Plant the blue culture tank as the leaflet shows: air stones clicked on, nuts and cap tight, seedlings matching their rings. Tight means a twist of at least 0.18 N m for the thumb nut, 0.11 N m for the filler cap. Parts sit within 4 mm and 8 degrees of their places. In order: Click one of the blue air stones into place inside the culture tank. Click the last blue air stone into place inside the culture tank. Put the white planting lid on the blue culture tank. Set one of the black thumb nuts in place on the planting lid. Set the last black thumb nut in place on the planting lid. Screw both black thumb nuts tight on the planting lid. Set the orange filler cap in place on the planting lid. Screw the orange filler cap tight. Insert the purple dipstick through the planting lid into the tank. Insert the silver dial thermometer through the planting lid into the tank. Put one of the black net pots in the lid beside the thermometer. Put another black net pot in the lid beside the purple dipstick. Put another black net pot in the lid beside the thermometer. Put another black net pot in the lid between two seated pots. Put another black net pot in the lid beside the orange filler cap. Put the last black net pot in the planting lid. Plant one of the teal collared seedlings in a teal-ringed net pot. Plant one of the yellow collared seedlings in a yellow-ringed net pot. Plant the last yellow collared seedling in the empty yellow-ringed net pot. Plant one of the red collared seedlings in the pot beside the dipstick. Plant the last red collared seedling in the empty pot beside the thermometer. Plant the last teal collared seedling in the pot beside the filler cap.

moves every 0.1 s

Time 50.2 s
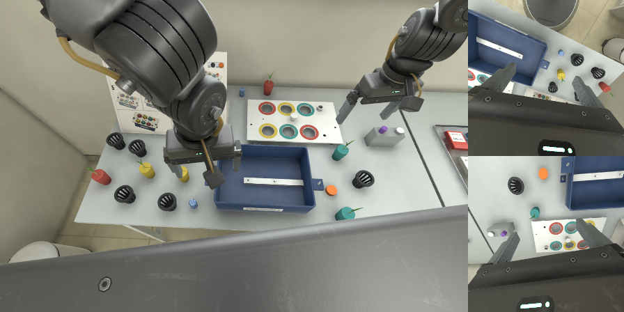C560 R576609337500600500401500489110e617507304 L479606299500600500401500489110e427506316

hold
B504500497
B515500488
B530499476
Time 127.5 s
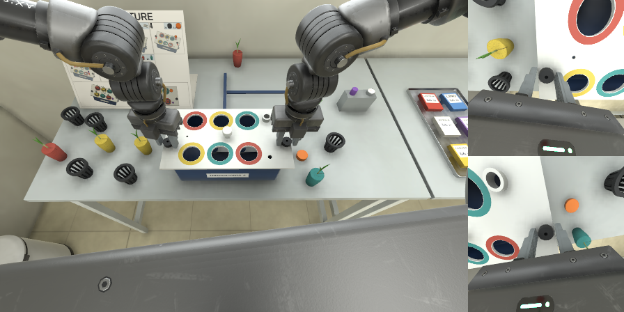C560 R530626330500600500600500510034e584529334 L447626330500600499599500488035e395527318

R500499499500439500500e499497500 L500500500500440501500
R500500500500439501500 L500499500500439501500
R500500500500439501500e499496499 L500500500500439500500
R500501500500439500500 L500500500500439500500
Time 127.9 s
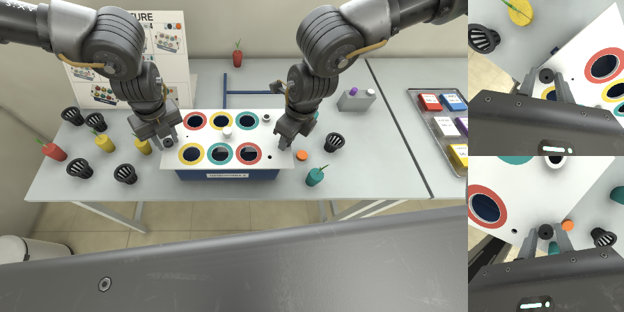C560 R530627330500600500560500580034e583528334 L447627330500600500577500564035e394529318

R500500500500439500500 L500500499500440500500
R499499500500439500500 L500500499500439501500e499505501
R500499500500439500500 L500500500500439501500
R500500500500439500500e498497500 L501500501500440500500
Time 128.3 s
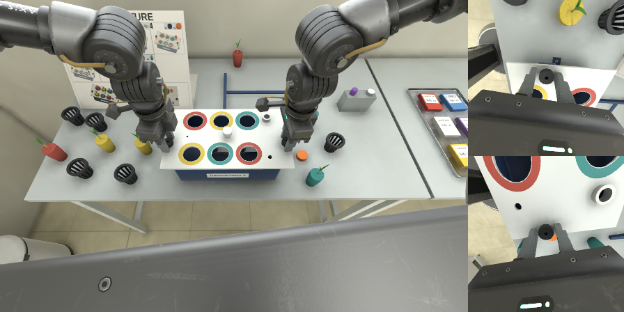C560 R530626330500600500482500598034e583528334 L447627330500600499506501600035e393532318

R500500500500439500500 L500500500500441500500
R500500500500439500500e499496499 L499500500500440500500e502496500
R500500500500439500500 L500500500500439501500e504491500
R501500500500439500500 L500499500500439501500
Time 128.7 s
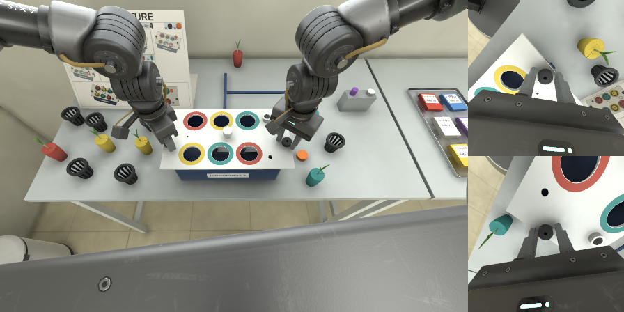C560 R530626330500600500416500554034e582526334 L447627330500600499431500573035e394531318

R501500499500440500500 L501499499500440500500
R500500500500452500465e500498500 L500500500500452500465
R499500500499474500500 L499501500500475500500
R499499500500493500500
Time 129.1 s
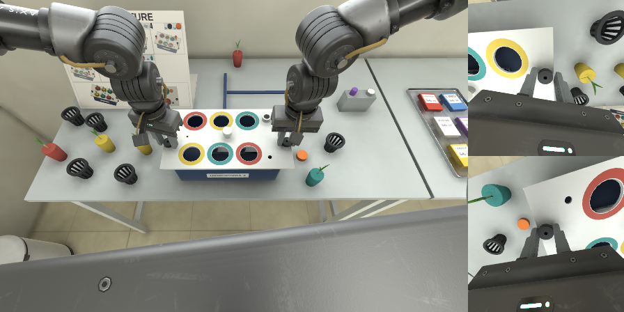C560 R530627330500600500400500504025e582526334 L447627330500600499404500529028e393534318

hold
R500500500500501500500
hold
hold
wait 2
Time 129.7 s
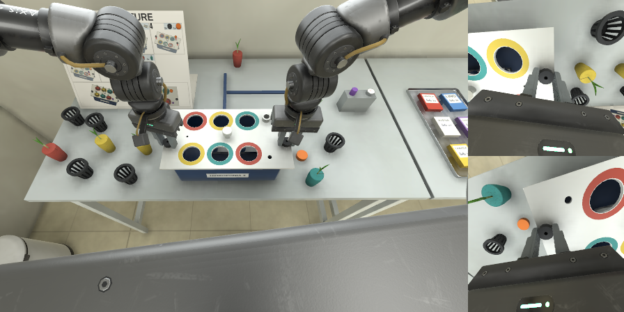C560 R530627330500600500400500504025e582526334 L447627330500600499404500529027e392534318

R500500500500523500500 L499499500500523500500e502493499
R500500500500546500500 L499499500500545500500
R500500500500559500500e501501500 L499499500500559500500
R500500500500560500500 L500499500500561500500
